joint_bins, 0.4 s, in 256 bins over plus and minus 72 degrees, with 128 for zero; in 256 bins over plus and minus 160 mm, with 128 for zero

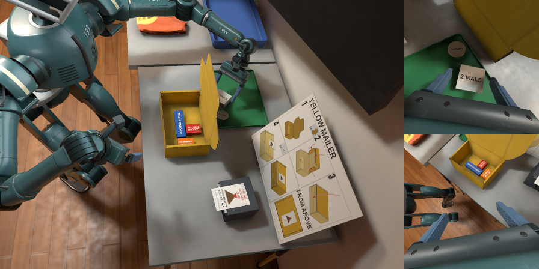R joints 70 50 -35 104 -72 102 -34, 429 -192 231, 1 57 -82, 100 0 1, 110. L joints 82 49 -83 59 -60 86 -89, 553 298 53, -7 -57 -82, -99 13 -1, 86. Torso joints 251. Base. Camera 767 -522 1060, -16 50 -85, 87 48 12

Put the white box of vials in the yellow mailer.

128 128 128 128 128 128 128 255 124 127 128 126 128 125 125 199 128 128 128 128
